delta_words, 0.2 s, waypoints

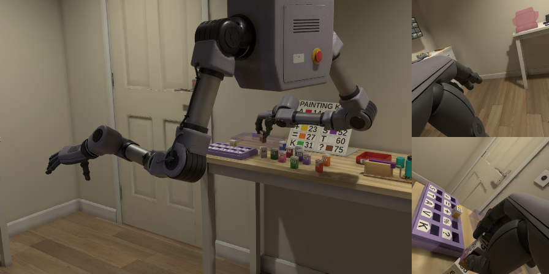R 234 457 2052, -14 93 35, -46 -37 81, 24, tips 15 28 124, 22 67 125, 5 67 125, -12 41 58, -27 38 53. L -460 450 1530, -28 87 41, 93 34 -11, 96, tips 15 12 123, 26 -105 124, 5 -106 125, -16 -106 122, -40 -102 103. Base. Camera 572, -1 22 98, 100 3 0

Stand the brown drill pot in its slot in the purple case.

R left 21 up 3 away 25 tipaway 3 ccw 9 tipright 2 close 15t501515495i499493498m500493498r500500499l500501499 L right 0 B500500500
